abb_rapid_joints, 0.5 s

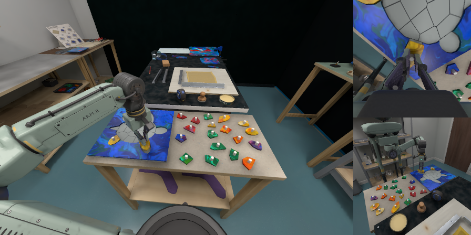R joints -91 104 76 122 -110 -94 -83, 569 176 66, 0 0 -100, 76 -65 0, 9. Torso joints 618. Base. Camera 239 7 495, 74 6 -67, 9 -100 0
MoveAbsJ [-91.1,104.1,75.6,122.2,-109.9,-94.3,-83.4], vmax, fine, tool0;
g_MoveTo 9.1;
Set_torso [618.2];
Set_base [0.0,0.0,0.0];

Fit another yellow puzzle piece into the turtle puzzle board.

MoveAbsJ [-91.1,102.4,78.0,123.5,-107.2,-92.8,-84.1], vmax, fine, tool0;
g_MoveTo 6.7;
